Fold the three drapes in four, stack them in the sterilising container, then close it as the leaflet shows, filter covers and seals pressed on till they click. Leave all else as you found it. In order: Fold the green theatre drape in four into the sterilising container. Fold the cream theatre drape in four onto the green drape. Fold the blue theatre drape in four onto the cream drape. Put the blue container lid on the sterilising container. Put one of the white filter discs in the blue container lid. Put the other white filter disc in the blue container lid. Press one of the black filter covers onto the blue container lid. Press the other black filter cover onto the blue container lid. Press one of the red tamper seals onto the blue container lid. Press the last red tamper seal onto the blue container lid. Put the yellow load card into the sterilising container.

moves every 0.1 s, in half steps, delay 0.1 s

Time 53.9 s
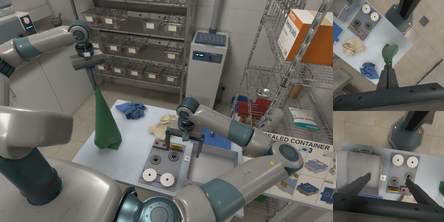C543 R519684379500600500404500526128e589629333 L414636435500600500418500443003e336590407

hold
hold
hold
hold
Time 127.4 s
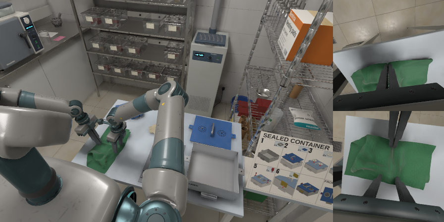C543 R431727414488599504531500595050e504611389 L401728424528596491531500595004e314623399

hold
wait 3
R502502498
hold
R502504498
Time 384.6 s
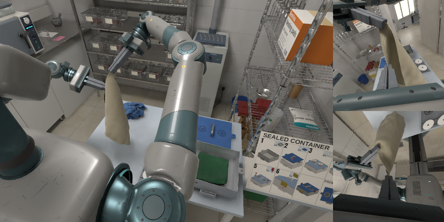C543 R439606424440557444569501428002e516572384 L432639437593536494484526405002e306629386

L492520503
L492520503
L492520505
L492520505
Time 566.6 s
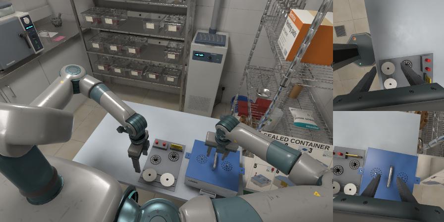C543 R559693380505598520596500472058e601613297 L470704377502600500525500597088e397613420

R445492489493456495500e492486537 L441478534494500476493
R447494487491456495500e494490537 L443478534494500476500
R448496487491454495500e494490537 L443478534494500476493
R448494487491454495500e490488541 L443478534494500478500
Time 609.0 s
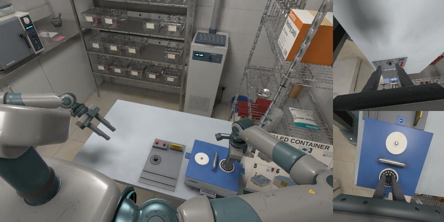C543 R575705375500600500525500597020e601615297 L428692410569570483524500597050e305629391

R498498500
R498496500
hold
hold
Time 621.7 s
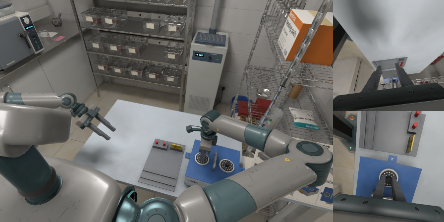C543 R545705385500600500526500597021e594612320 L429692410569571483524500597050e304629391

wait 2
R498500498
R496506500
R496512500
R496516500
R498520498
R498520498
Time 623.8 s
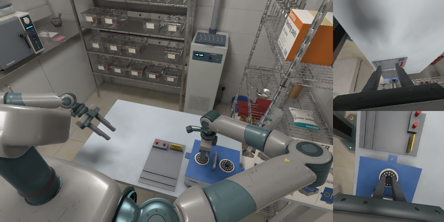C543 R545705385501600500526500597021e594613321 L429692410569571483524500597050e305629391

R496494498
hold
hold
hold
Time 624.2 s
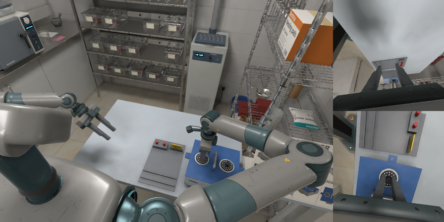C543 R545705385500600500526500597021e594613320 L429692410569571482524500597050e304629391

hold
hold
R496496498
R496498500
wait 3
R496498498500500502513
hold
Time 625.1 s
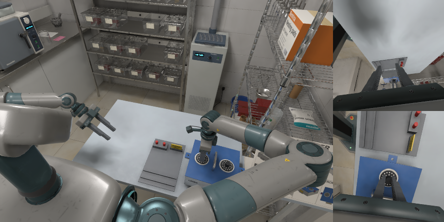C543 R545705385500600500526500597021e594613320 L429692410569571483524500597050e304629391

hold
hold
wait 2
R502470500502498500500
R498446502
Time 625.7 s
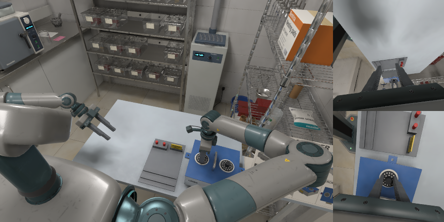C543 R545705385500600500526500597034e595613320 L428692410569571483524500597050e304629391

R481438514
R462452524
R445466535e470474563
R436476542
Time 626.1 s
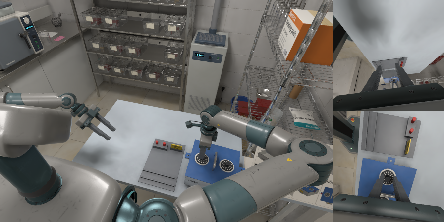C543 R544698386500600501525499597034e594610321 L429692410569571483524500597050e304629391

R424492550
R415506554
R407518559
R404524564
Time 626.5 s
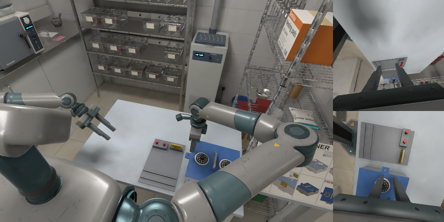C543 R533695393500600500525500597034e588607333 L428692410569571482524500597050e304629391

R404526564
R402526564e422510602
R404526564e417512598
R406526561
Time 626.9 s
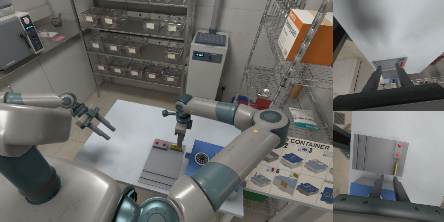C543 R516700405500600500525500597034e577609350 L428692410569571482524500597050e304629391

R421534552
R438540540502500500500
R451546533
R458546526
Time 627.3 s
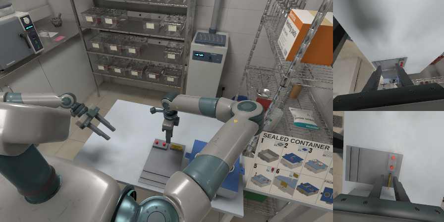C543 R503705414500600500525500597034e566612362 L428692410569570482524500597050e304628391

R471542517
R485538508
R494534503
R500530498
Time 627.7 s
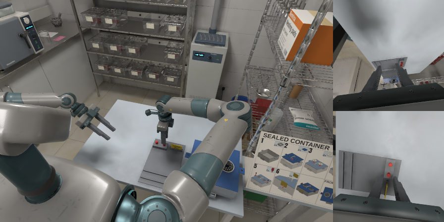C543 R498711418500600500525500597034e560616367 L428692410569570482524500597050e304628391

R502522498
hold
hold
hold
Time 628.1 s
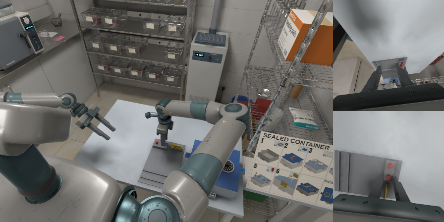C543 R497716418500600500525499597034e560619368 L428692410569570482524500597050e304628391

hold
hold
hold
R504498498
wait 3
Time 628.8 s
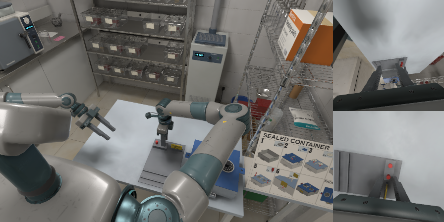C543 R497716418500600501525499597034e560619367 L428692410569570482524500597050e304628391

hold
R502506498500500500493
R502514496
R500520496
R500522498498500500500
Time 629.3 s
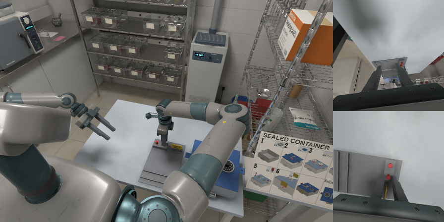C543 R498718418500600500525499597027e560620367 L428692410569570482524500597050e304628391

R500522498
R502522498
R502516498
hold
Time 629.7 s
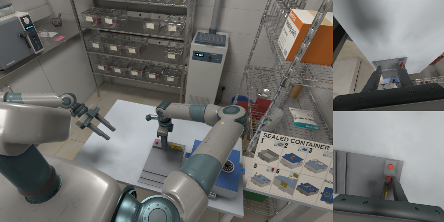C543 R497721418500600499525501597027e559622368 L428692410569570482524500597050e304628391

hold
hold
hold
R500498498500500500492
hold
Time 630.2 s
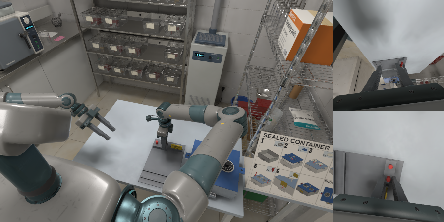C543 R497722418500600500525500597027e559623368 L428692410569570482524500597050e304628391

R502498498500500500492
hold
R502498498500500500494
hold
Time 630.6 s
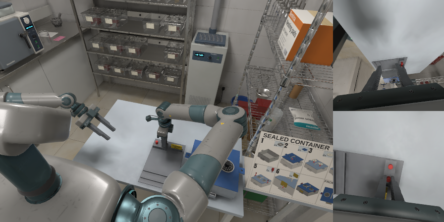C543 R498722418500600499525501597014e559623368 L428692410569570482524500597050e304628391

R500498496500500500494
hold
hold
R502498498
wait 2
R502490498
R502480498502500502500
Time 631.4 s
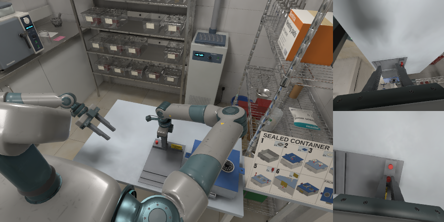C543 R497722418500600499525501597014e559623368 L428692410569570482524500597050e304628391

R500472498
R502470498
R502470498
R502466498
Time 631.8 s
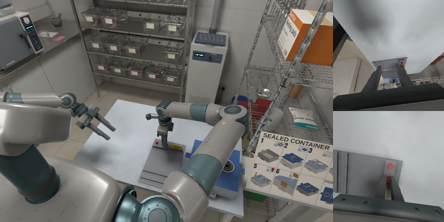C543 R497718418500600500525500597014e560621367 L428692410569570482524500597050e304628391

R507452491e507466493
R513434485
R520420480
R526416473500500500500
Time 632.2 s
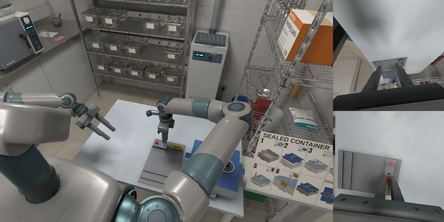C543 R499711417500600500525500597014e561616366 L428692411569570482524500597050e304629391

R546430457
R566450439
R583466426
R591472419
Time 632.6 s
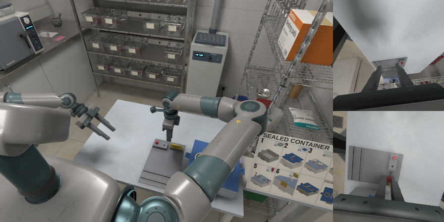C543 R506700410500600501525499597014e568610359 L428692410569570482524500597050e304629391

R592476415e575486406
R592478417e569488405
R585488423e563496407
R574500433e552504419
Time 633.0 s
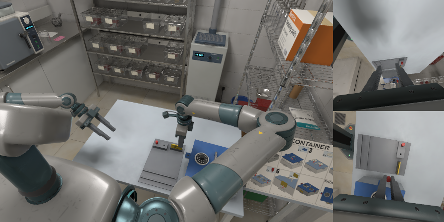C543 R521697398500600501525499597014e581607344 L428692410569570482524500597050e304629391

R550510455
R528516475
R509518491
R502518496
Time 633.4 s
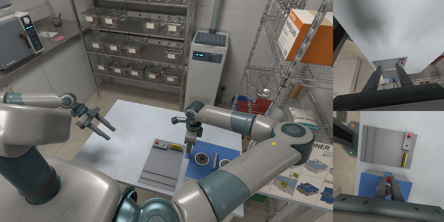C543 R529698391499600500525500597014e588608334 L429692410569571483524500597050e304629391

R500512498
hold
hold
hold
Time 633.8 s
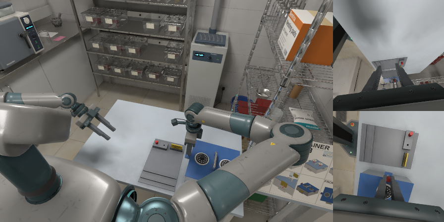C543 R529700391500600500525500597014e588609334 L428692410569570482524500597050e304629391

hold
R500502498
R500506496
R498508496
R498510496
R498508496
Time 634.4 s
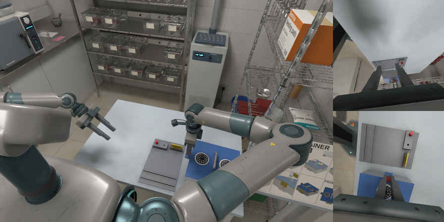C543 R529701391500600500525500597014e588610334 L428692410569570483524500597050e304629391

R500508498
R500506498
R500506498
R500506498
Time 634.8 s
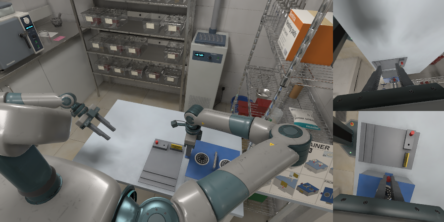C543 R528703391500600500525500597014e588611334 L428692410569570482524500597050e304629391

R500506498
R500506498
R500506498
R500506498
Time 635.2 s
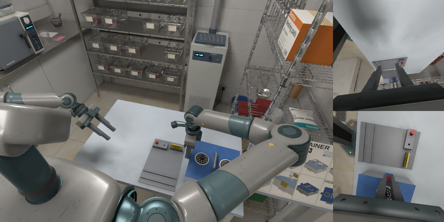C543 R528704391500600500525500597014e588611334 L428692410569570482524500597050e304629391

R500506498
R498506498
R498506498
R498506498
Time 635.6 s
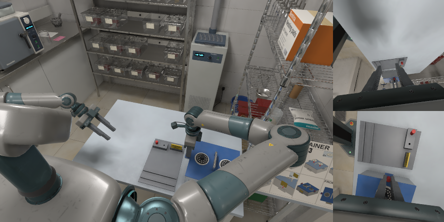C543 R529705390500600500525500597014e588612334 L429692410569571482524500597050e304629391

R498506498
R498506498
R498506498
R500498498500500500500
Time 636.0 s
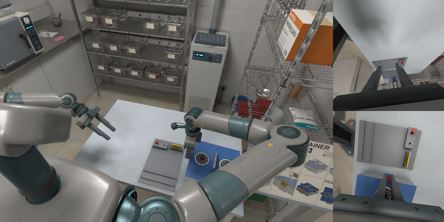C543 R529706391500600500525500597014e588613335 L429692410569571482524500597050e304629391

R498498498
hold
hold
hold
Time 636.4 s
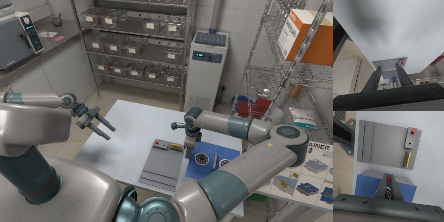C543 R529706391500600500525500597014e588613335 L428692410569570483524500597050e304629391

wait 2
R498502496
R498508496
R498514496
R498518496
R498520496
hold
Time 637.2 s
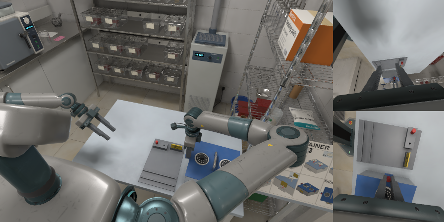C543 R529706391501600501525499597014e588613335 L428692410569570483524500597050e304629391

hold
R498522496
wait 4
R500526496
R500530496
R500532496
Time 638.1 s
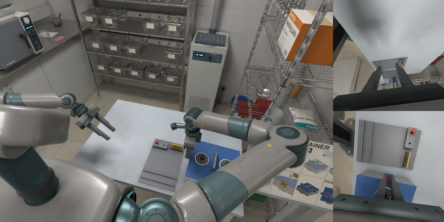C543 R529706391501600501525499597014e588613335 L428692410569570483524500597050e305629391

hold
R500530496
R500530496
R500532496
hold
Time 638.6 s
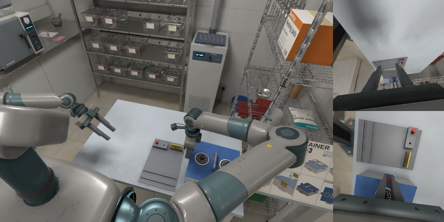C543 R529707391500600501525499597014e588614335 L428692410569570483524500597050e305629391

hold
R500534496
hold
hold
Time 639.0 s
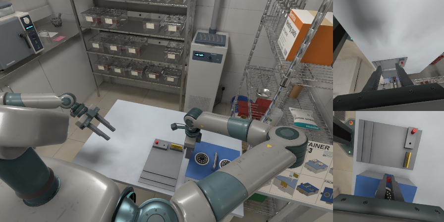C543 R529707391500600500525500597014e588614335 L428692410569570483524500597050e305629391

R500530496
R500526496
R500522496
R500520496
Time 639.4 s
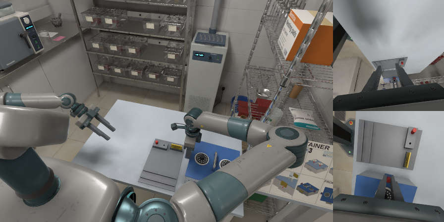C543 R529707391500600500525500597014e587614335 L428692410569570483524500597050e305629391

R500516496
R500512496
R500508496
R500504496
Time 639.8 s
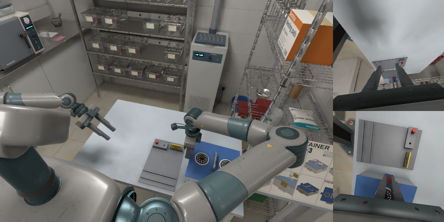C543 R529707391500600500525500597014e588614335 L428692410569570483524500597050e305629391

R500500496
R500498496
hold
hold
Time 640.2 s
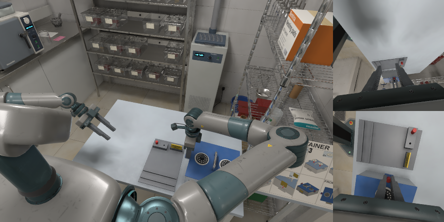C543 R529707391500600500525500597014e588614335 L428692411569570482524500597050e304629391

hold
hold
hold
R500496496
R500494498
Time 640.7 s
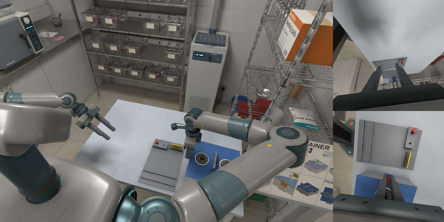C543 R529707391500600500525500597014e588614335 L428692410569570483524500597050e304629391

hold
hold
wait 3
R500494498500500502514
R500496498
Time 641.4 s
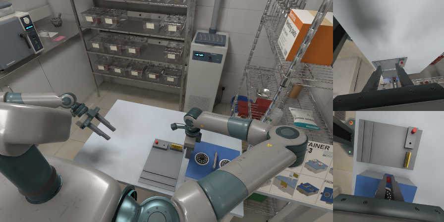C543 R529707391500600500525500597014e588614335 L428692410569570482524500597050e304629391

R500498496
hold
hold
hold
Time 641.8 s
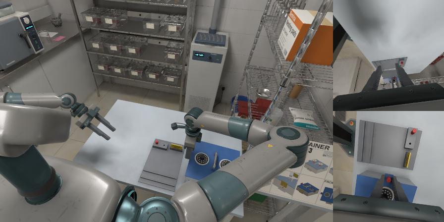C543 R529707390500600500525500597028e588613335 L428692410569570483524500597050e304629391

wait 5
R498500498
hold
hold
hold
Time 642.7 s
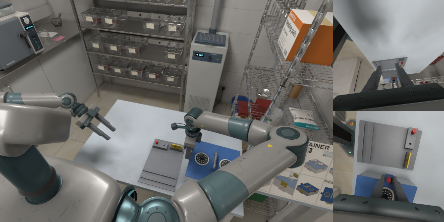C543 R528707390500600500525500597028e588614335 L428692410569570482524500597050e304629391

hold
R500482498
R500466500502500498500
R500454500
R496452502
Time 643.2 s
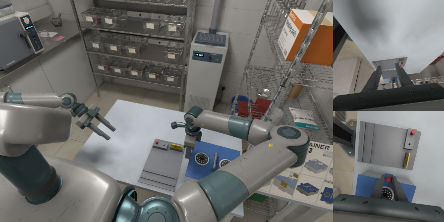C543 R528704391500600500525500597028e588613334 L428692410569570482524500597050e304629391

R479460512
R460470526e470478545
R445480535
R436486542
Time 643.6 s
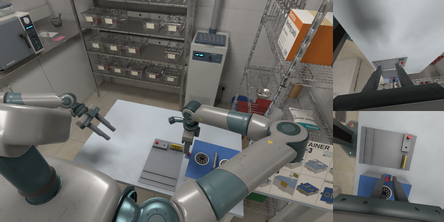C543 R525698393500600501525499597028e586609336 L429692410569571483524500597050e304629391

R428498547
R423510552
R417520556
R415524558
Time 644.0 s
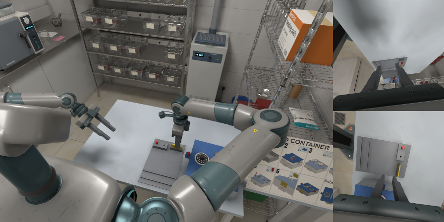C543 R514698401501600500525500597028e579608348 L428692410569570482524500597050e304629391

R413526561e422518584
R415526560e421518578
R415526560e419518574
R417528558
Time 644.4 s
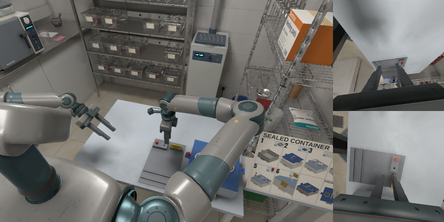C543 R500703411501600500525500597028e567611361 L428692410569571482524500597050e304629391

R432532547
R451540533
R466546523
R473550517
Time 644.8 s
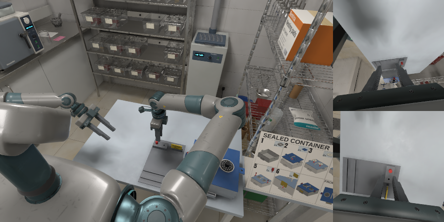C543 R490707418501600500525500597028e556614370 L428692411569570482524500597050e304629391

R481554512
R490560505
R496554500
R500544498
